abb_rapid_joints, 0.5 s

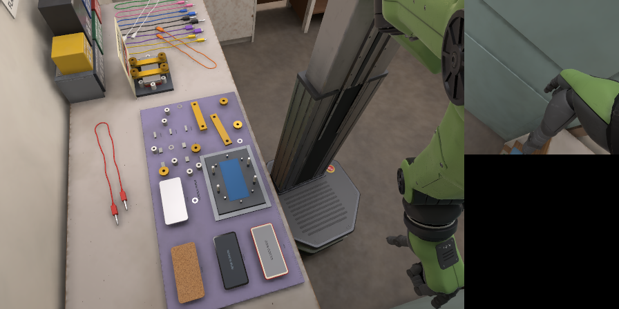R joints -53 143 139 -49 143, 413 -242 180, 0 0 -100, 100 0 0, 72, tips 15 -12 123, 15 105 124, 6 44 74, -10 40 66. Torso joints 804. Base. Camera 352 -581 728, -46 21 -86, 40 92 1
MoveAbsJ [-53.1,143.1,138.8,-48.9,143.1], vmax, fine, tool0;
g_MoveTo 71.8;
Set_thumb [15.1,-12.3,123.0];
Set_index [15.1,105.4,123.7];
Set_middle [6.0,43.6,74.3];
Set_ring [-10.3,40.4,66.2];
Set_torso [803.8];
Set_base [0.0,0.0,0.0];

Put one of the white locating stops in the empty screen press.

MoveAbsJ [-53.0,142.5,139.0,-49.0,142.5], vmax, fine, tool0;
g_MoveTo 71.9;
Set_thumb [14.9,-12.0,123.1];
Set_index [15.0,105.7,124.2];
Set_middle [6.0,43.5,74.2];
Set_ring [-10.3,40.5,66.1];
Set_base [-66.1,6.5,-11.4];
